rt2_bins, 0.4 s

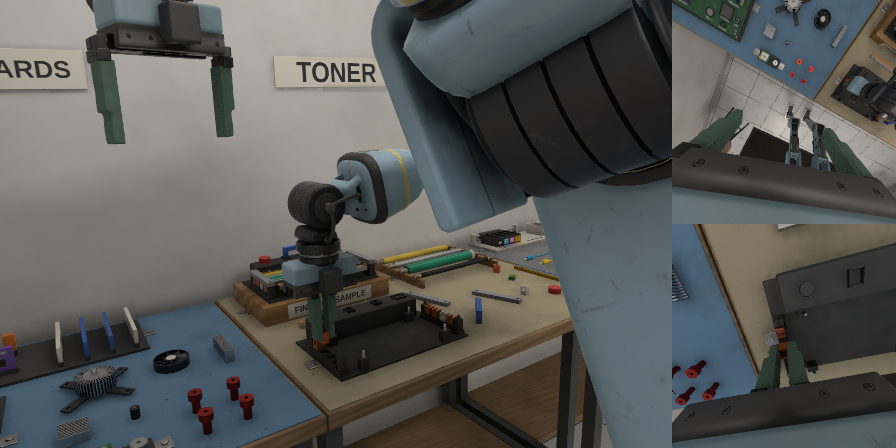R 484 33 55, 0 0 -100, -27 -96 0, 11. L 426 284 387, 0 0 -100, 0 -100 0, 110. Base. Camera -39 533 384, 68 -70 -21, -73 -69 -5

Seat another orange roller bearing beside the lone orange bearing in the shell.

0 128 128 119 127 127 128 254 128 128 128 128 128 128 0 128 128 128
